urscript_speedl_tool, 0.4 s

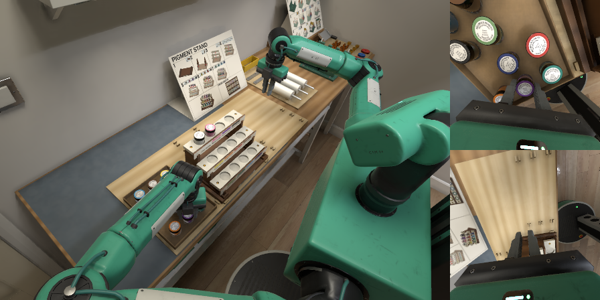R 221 612 890, -1 100 0, 77 0 -64, 14. L -59 787 419, 0 100 -1, 99 0 15, 37. Camera 832, 6 74 67, 100 -8 0

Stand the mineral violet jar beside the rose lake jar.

speedl(in_tool([0.000, 0.000, 0.000, 0.00, 0.00, 0.00]), a=5) # right
rq_move(223) # right
speedl(in_tool([0.033, 0.018, -0.146, 0.00, 0.00, -0.02]), a=5) # left
rq_move(192) # left
